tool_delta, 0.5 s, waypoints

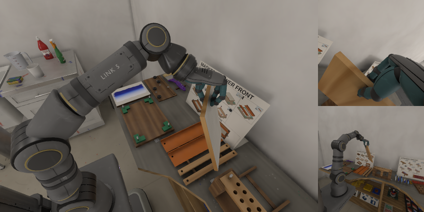R 136 271 281, 30 95 -10, 90 -31 -31, 6, tips 13 13 105, 17 32 101, 4 32 101. Base. Camera 703, -4 71 71, 100 5 0

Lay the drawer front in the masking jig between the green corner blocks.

R501499499500500500494t501523495i498487491m501492493 B476650501
